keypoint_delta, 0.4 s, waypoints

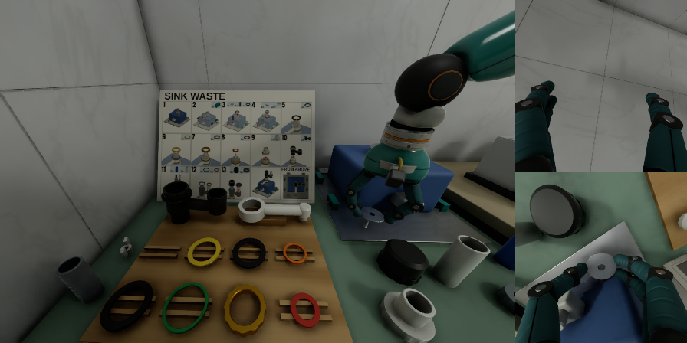R 239 242 272, 1 100 1, -85 0 53, 38, tips 0 -28 145, 12 26 146, -12 27 146. L -145 -621 118, -77 10 63, 20 97 10, 126, tips 0 75 145, 12 -74 147, -12 -74 147. Base. Head -27 29. Camera 280, 0 48 88, 100 0 0

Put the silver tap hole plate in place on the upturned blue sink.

R499503501488500508514500492t500504499i500497499m500497499 L500500500 B500500500
